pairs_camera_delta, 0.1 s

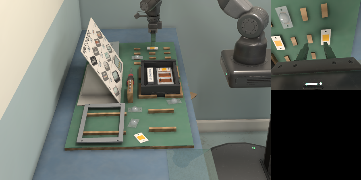R 97 -260 2222, 3 88 48, 8 -48 87, 45. Base. Camera 932, -3 -87 -49

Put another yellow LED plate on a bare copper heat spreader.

position x=-5 y=-14 z=+27 rotation rx=+0.2 ry=+0.4 rz=+0.4 | base forward=+0 left=+0 turn_left=+0.0
